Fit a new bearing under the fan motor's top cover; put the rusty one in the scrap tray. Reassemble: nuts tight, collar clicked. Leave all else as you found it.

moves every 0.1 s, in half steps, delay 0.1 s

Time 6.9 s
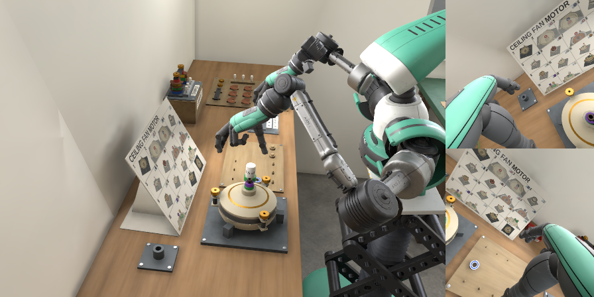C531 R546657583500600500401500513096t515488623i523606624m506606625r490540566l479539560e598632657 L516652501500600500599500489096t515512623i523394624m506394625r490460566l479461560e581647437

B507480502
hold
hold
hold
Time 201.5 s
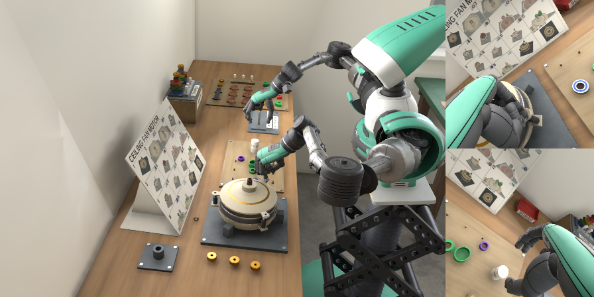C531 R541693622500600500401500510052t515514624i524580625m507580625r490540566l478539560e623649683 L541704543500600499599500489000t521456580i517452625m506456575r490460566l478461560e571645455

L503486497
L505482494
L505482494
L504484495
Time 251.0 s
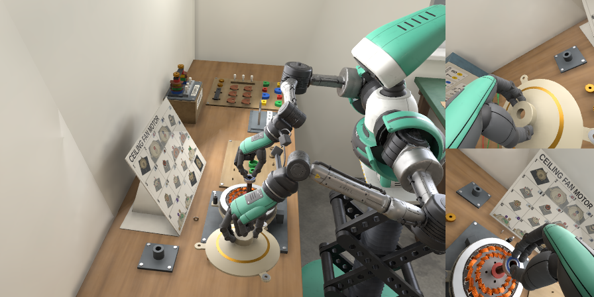C531 R525687523500600500401500511012t515533624i523560625m506561625r490540566l479539560e567643604 L517676442500600500599500514038t515480625i524427626m506427625r490457556l478458551e621652429

R502504501
R502508501
R502508501 Lm501511497
R502510501
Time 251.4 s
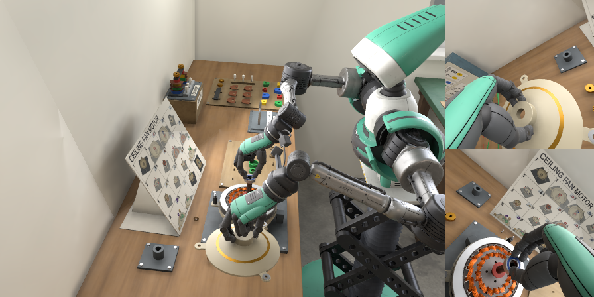C531 R525687523500600500401500511015t515532624i524561625m506562625r490540566l479539560e567643604 L517676442500600500599500514038t515480625i524427626m506427625r490457556l478458551e621652429

R502514501
R502518501m500500501
R502520501 Lt501479495
R502522501t501502500 Li498510498
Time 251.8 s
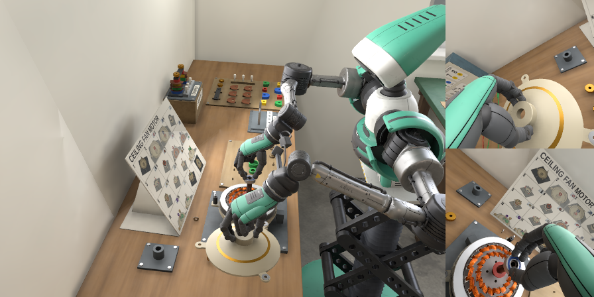C531 R525688523499600499401499511015t515531624i524562625m506561624r490540566l479539560e567644605 L518676442500600500599500514038t515480625i524427626m507426625r490457556l478458551e621652429

R500524500 Lt501480495m499511497
R500526500m500500501
R502526501 Li499510498
R502526501m500500502 Lt502477494i499511497m500512496
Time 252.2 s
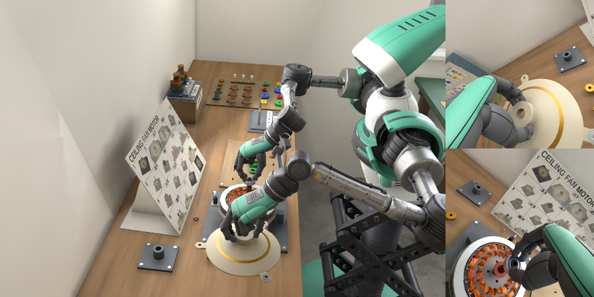C531 R525690523499600499401499511015t515531625i524561625m506561625r490540566l479539560e567645605 L518676442500600500599500514038t515480624i523427626m506426625r490457556l478458551e621652429

R502526501t501503500 Lt502475494i499512498m500513496
R502526501 Lt502474493i498512497
R502528501m500501501 Lt502473492i498513497
R500528500t501503499 Lt502474493
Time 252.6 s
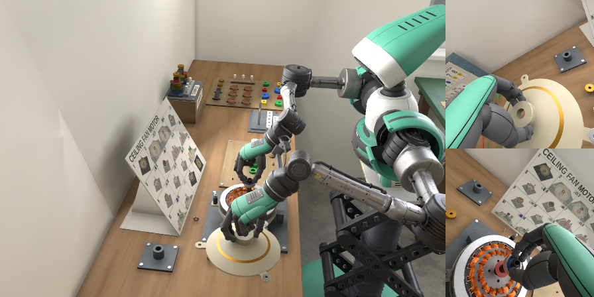C531 R525692523499600499401499511015t515531625i524561625m506561625r490540566l479539560e567646605 L518676442500600500599500514038t515480624i524427626m506426625r490457556l478458551e621652429

R500528500
R502528501t501504499
R502528501 Lt502475494i499512498
R500528500 Lt502476494m500512496
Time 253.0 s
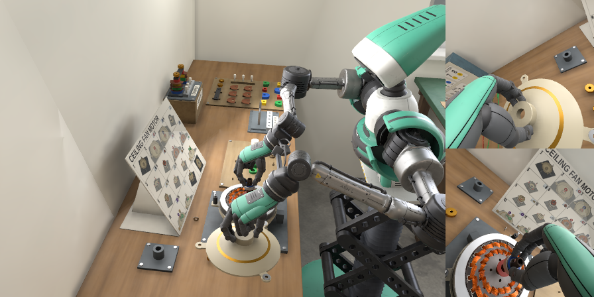C531 R525695523499600500401499511015t515531625i524562625m506561625r490540566l479539560e567647605 L518676442500600500599500514038t515480624i523427625m506426625r490457556l478458551e621652429

R500528500 Lt501477494i499511498
R502528501 Lt501479495m500511497
R502526501 Lt501480496i498510498
R500528500i499499500 Lt501481496m500510497
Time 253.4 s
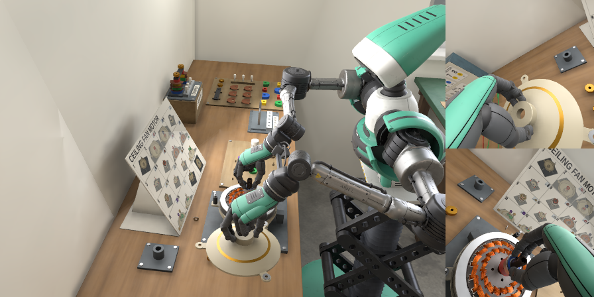C531 R525697523499600499401499511015t515531625i524562625m506561625r490540566l479539560e567649605 L518676442500600500599500514038t515480624i524427626m506426625r490457556l478458551e621652429

R500528500t501505499e500504497 Lt501482496i499509498
R502528501
R502526501t502505499 Lt501480495
R502526501 Lt501479495
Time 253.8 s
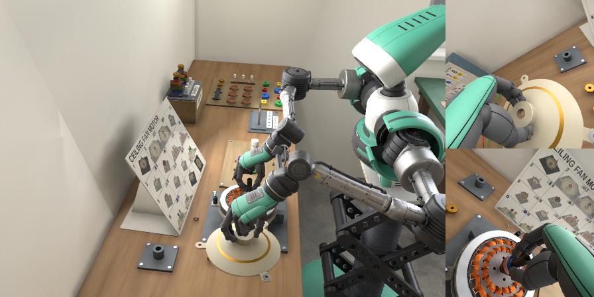C531 R525699523499600500401499511015t515532625i523562626m506562625r490540566l479539560e567649605 L518676442500600500599500514039t515480625i524427626m506426625r490457556l478458551e620652429

R500526500 Lt502478495i498510498m500511497
R500528500m501501502 Lt502476494i498512498m500512496
R502532501i500498499 Lt502475494
R502536501e500526500
